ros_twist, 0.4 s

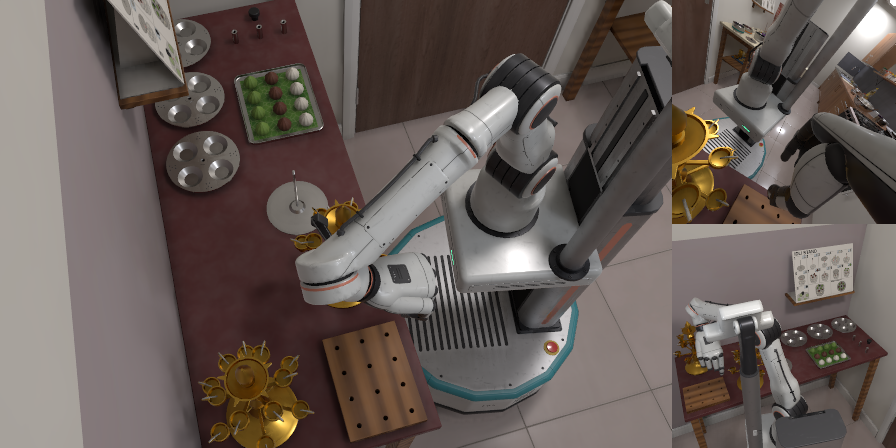R 355 275 238, -1 -5 -100, -98 -20 2, 27, tips 21 32 177, 22 101 178, 9 61 105, -14 57 94, -30 55 85. Base. Camera 497 717 1358, -3 -47 -88, -100 7 0

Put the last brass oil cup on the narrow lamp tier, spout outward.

finished: true
